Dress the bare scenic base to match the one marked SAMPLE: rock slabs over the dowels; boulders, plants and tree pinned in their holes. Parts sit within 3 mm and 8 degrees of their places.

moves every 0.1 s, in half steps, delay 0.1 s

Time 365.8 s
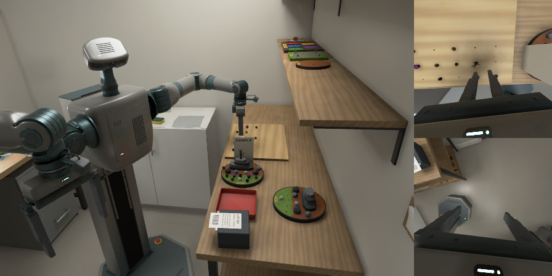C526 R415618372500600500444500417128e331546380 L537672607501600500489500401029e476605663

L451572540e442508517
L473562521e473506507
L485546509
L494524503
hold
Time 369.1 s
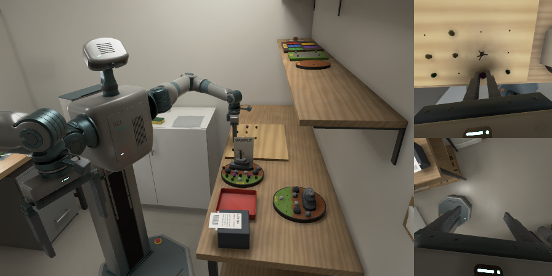C526 R415618372500600500444500417128e331546380 L531685613500600500490500401019e466607667

L548404454
L572412429
L589436410
L596460392
L596482382
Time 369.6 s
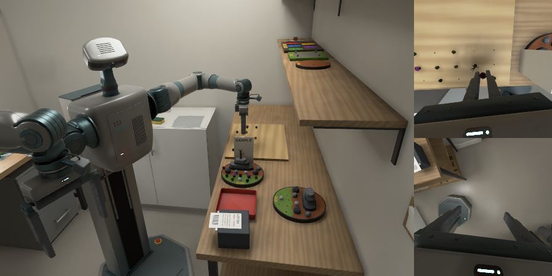C526 R415618372500600500444500417128e331546380 L544668601500600500490500401019e481604662

L592498375
L585508370500502498500
L576512366
L569514361e609480390
L562514356500502498500e602476385
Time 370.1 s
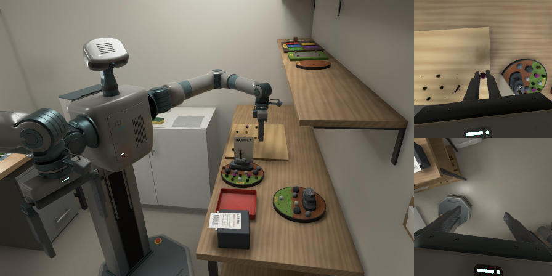C526 R415618372500600500444500417128e331546380 L563668574499600500489500401019e509599643

L554512354e595482380
L545512351500502498500e586488376
L535512349e578494373
L526514347500502498500e571494367
L517514344
